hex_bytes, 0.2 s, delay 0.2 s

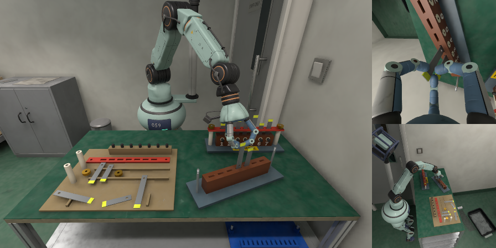R 184 340 475, 21 88 -42, 62 22 76, 17, tips 0 -19 133, 9 5 130, -17 10 133. Base. Camera 493, 0 47 88, 100 0 0

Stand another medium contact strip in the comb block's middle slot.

81580C82E800800800FCD800800800800800800800800800800800800
